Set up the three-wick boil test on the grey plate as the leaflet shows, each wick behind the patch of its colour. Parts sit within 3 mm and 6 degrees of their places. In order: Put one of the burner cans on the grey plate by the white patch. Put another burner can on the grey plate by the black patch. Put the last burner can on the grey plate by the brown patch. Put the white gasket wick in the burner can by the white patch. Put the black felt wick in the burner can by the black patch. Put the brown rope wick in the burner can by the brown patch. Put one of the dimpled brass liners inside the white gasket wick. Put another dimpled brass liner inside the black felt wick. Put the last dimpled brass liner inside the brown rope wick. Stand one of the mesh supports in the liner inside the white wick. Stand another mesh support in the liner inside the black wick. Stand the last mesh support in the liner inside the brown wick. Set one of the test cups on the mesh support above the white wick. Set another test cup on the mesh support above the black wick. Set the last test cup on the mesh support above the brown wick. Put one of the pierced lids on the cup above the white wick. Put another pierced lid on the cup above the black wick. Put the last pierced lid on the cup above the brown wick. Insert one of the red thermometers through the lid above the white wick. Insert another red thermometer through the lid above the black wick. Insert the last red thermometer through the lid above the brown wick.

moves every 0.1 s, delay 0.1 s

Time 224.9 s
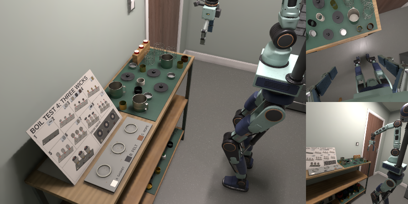C542 R572680582500600501541499591138e649574560

hold
B501501500
B503504500
B505508500
B508513501
B510517501
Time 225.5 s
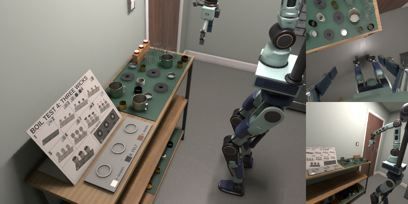C542 R569680580500600501541499591138e646574558

B513521501
B515523501
B517527501
B519530501
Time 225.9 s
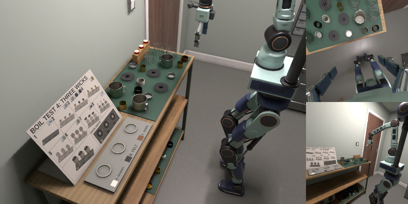C542 R560680574500600501540499592138e636574551

B521532501
B522535502
B523536502
B523537501
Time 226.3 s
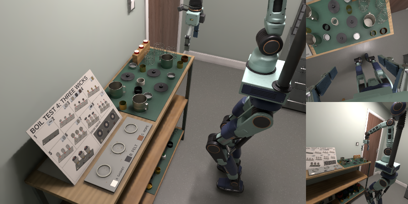C542 R546680564500600501540499592138e621574542

B524538501
B524538502
B524539502
B524538501
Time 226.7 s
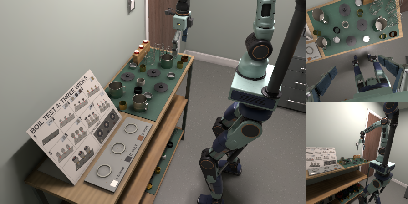C542 R527680551500600501539499592138e605574530

B524537501
B522534502
B520532502
B519531501
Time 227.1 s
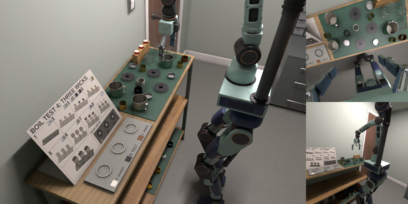C542 R514680541500600501539499592138e590574520

B518528501
B516525501
B513521501
B511517501
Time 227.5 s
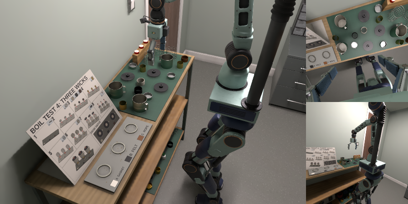C542 R502680533500600501539499592138e580574512

B509514501
B506510500
B503505500
hold
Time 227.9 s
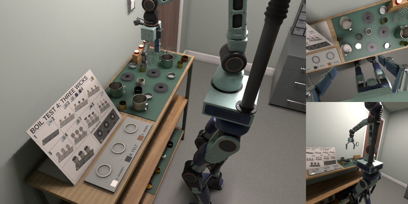C542 R497680529500600501539499592138e575574509

hold
hold
hold
R503504506
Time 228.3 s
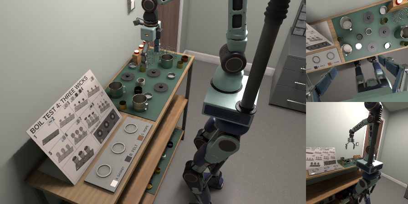C542 R497680529500600501538499592138e575574509

R507510513499501500487
R513518524499504501500
R519525534500507502460
R523530542501510502462
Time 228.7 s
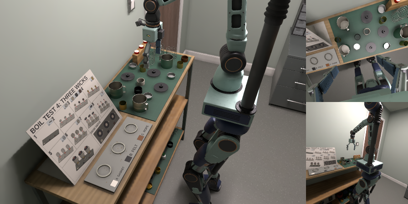C542 R501686537499600500542501591120e575574511

R525533547502513502460
R526534548502515502467
R527535548503516502500
R526535548503515502500
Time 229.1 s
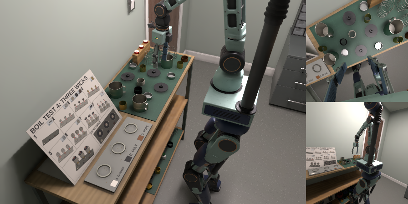C542 R514702559496600502561501579068e569575516

R526536548503515502500
R524538545503514502500
R522539541503513502500
R517537530502509501500
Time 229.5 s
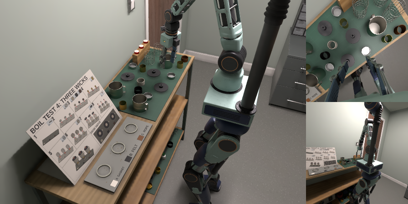C542 R525719578494600506577501564068e558580527

R511533519
R504525509501501500500
R501517503
R500508500
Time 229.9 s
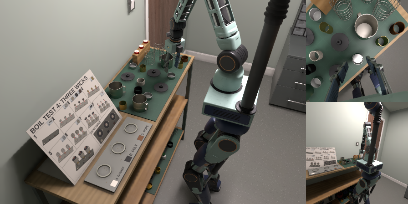C542 R528729584494600507579500562068e552586537

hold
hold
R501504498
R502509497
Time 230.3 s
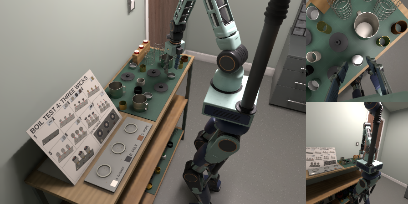C542 R528731583494600508579500562068e552586537

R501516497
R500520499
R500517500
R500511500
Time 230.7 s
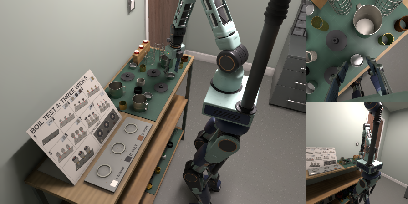C542 R528738582494600507579500562068e549590542

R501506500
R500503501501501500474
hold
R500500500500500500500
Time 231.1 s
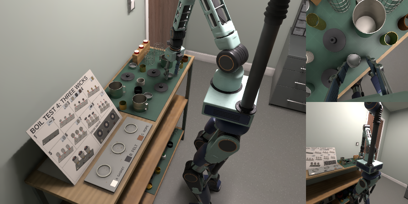C542 R528740582494599508579500561061e548591544

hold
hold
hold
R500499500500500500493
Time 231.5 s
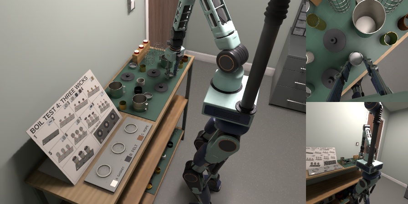C542 R528740582494599508579500561048e549591544

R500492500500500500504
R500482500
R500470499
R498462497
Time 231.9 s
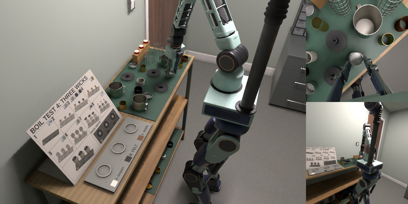C542 R528732582493599508579500561048e552586538

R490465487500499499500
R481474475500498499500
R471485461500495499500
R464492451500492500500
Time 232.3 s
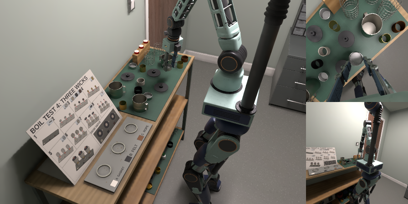C542 R520720572494599508577500564048e556580524

R461497447500488500500
R462499445499485500500
R463500444499483500500
R464500443499482501500
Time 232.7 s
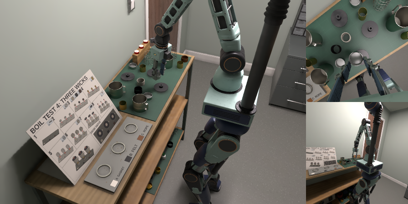C542 R504719549493599507562499579048e554580515

R465500442499481501500
R467500442499481500500
R467500442499481500500
R467500441499481501500
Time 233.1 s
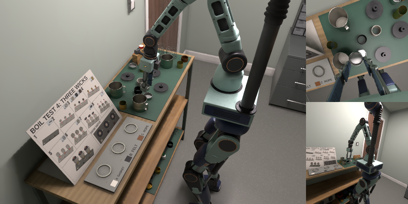C542 R489719523491600505537499593048e549582507

R469500441499481501500
R470500440499481500500e485509480
R471500440499482500500e484510479
R473500440499482501500
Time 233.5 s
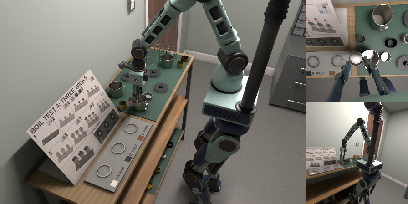C542 R476719497491600502510499600048e542586499

R474500440499481501500
R475501439499481500500
R475501438499481500500
R476500438499482501500
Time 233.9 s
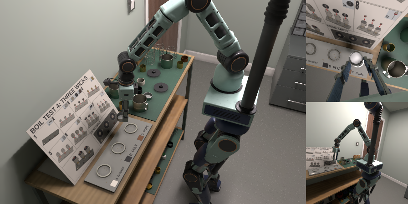C542 R464720471491600499481500598048e534592490

R478499438499482501500
R479500437499482501500
R480501437499484501500
R481502437499486501500
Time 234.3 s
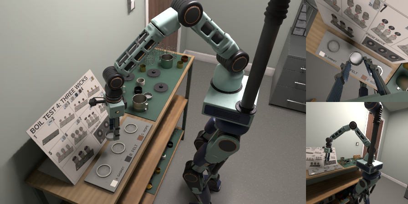C542 R455719443492600496456500590048e526602480

R483505441500490501500
R485511445499493501500
R490519461499497501500
R494524478499499501500
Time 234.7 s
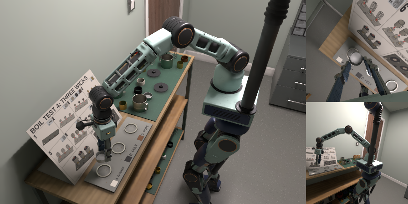C542 R449726419492600496446500584048e520617468

R496523491
R498517498
R499508500
hold
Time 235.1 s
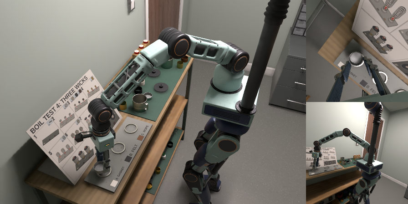C542 R448732418491599495446500584048e518622466

R500500501
hold
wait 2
R501501500
R502503501
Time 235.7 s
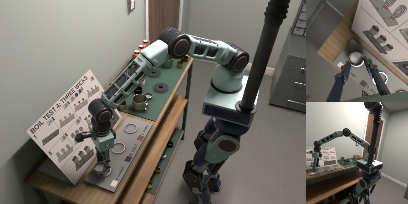C542 R448732418491599495446500584048e518622466

R502504501
R501505501
R501505501
R501505500
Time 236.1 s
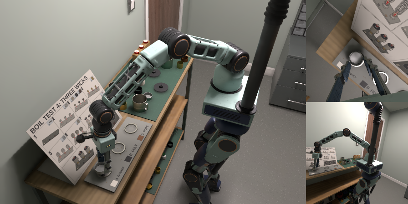C542 R449734418491599495446500584048e518622466

R500505500
R500505500
R500505500
R500504500
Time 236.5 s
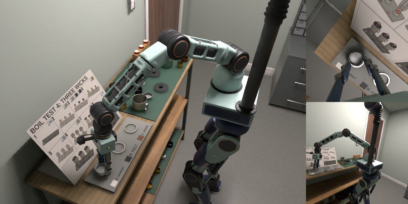C542 R449736418491599495446500584048e517623466

R500504500
R500500500
hold
hold
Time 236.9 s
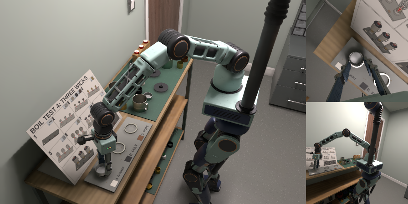C542 R449736418491599495446500584048e517623466

hold
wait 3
R500498500
R501497500
R503498501
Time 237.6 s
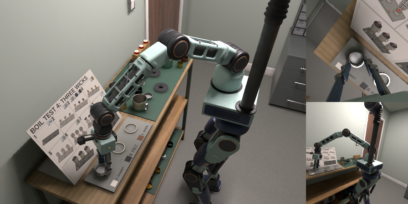C542 R449736418491599495446500584048e518623466

R504499503
R504500503
R503502502
R501504500
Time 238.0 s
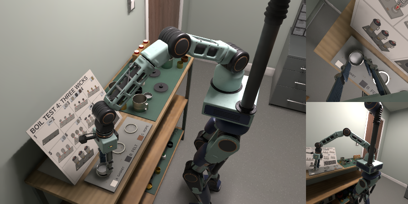C542 R451736419491599494446500584048e518621467

R500505500
R500505500
R500504500
R500503500
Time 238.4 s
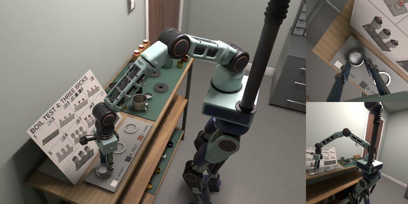C542 R451738419491599495446500584048e518622466

R500502500
hold
R500500500
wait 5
R500500500500500500513
hold
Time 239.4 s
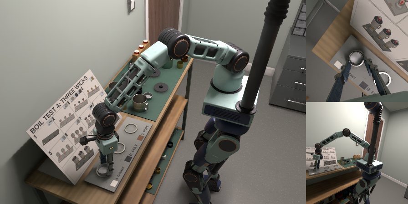C542 R451738419491599495446500584048e518622466

hold
hold
R500498500
R500491500
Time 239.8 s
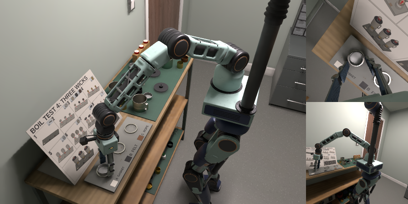C542 R451738419491599495446500584061e518622466

R500482501
R503473508
R507469518500501500503
R514475536500503500500
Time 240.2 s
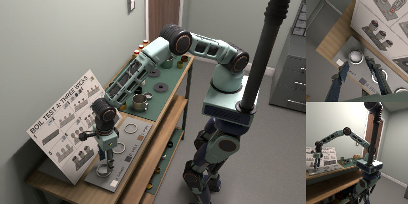C542 R451729422491599494446500584061e521614470

R520483552500504499505
R522491561500506499500
R523496563501509499500
R525498564501510499500
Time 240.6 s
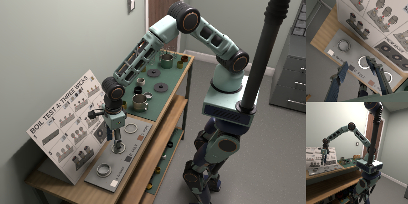C542 R460722444490599495453500588067e529599483

R525498564501509499500
R524497565501509499500
R524498564500510499500
R524498563500510500500
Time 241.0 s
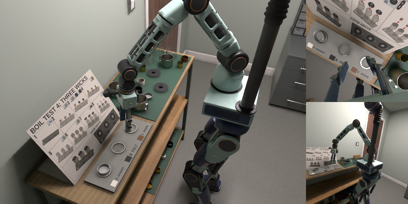C542 R471721472490599496466500594067e537589496

R524498565501510500500
R524497564501509499500
R524498563501509499500
R523498564501510499500
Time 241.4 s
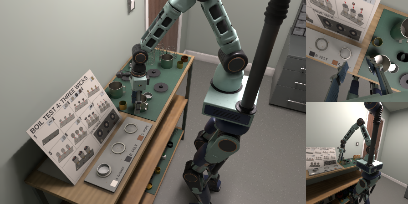C542 R481720500489599497480500598067e546583507

R524499564500509499500
R523502562500507499500
R521507556501506500500
R516515543
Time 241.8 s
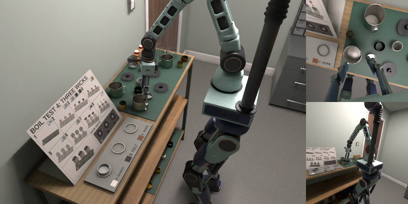C542 R492721527490599498492501600067e551581517

R511522528
R505521513
R501516503
R500508500501501500500
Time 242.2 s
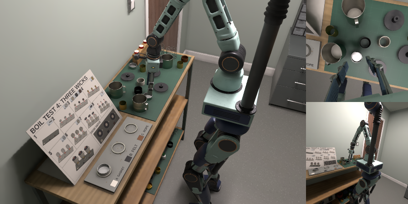C542 R496729538490599499494500600067e545585523

hold
R500500500500500500500
hold
hold
